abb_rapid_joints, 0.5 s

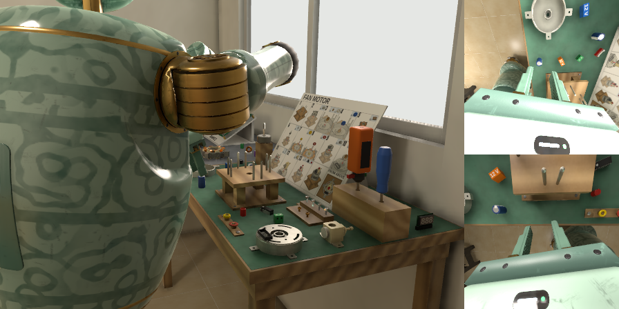R joints 110 0 -106 99 -130 102 98, 457 34 95, 27 -15 -95, -49 -87 0, 40. L joints 96 18 -70 72 128 -134 -46, 598 114 179, 0 1 -100, 54 -84 -1, 34. Torso joints 240. Base. Camera -392 -549 389, 85 47 -24, 49 -87 -1
T_ROB_R: MoveAbsJ [110.4,-0.4,-105.8,98.9,-130.4,101.8,97.8], vmax, fine, tool0;
T_ROB_R: g_MoveTo 39.6;
T_ROB_L: MoveAbsJ [96.3,18.2,-69.8,72.2,128.1,-134.2,-46.3], vmax, fine, tool0;
T_ROB_L: g_MoveTo 34.2;
Set_torso [239.9];
Set_base [0.0,0.0,0.0];

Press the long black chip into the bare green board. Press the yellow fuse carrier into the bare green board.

T_ROB_R: MoveAbsJ [110.4,-0.4,-105.8,98.8,-130.4,101.8,97.8], vmax, fine, tool0;
Set_base [-61.9,-91.4,1.7];
